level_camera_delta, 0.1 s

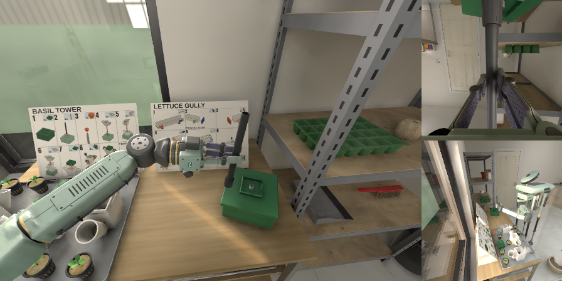R 66 311 356, 99 11 4, -4 0 100, 18. Base. Head -18 36. Camera 1363, 0 59 81, 100 0 0

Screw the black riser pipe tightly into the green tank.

R554501518501499490491 B500500500
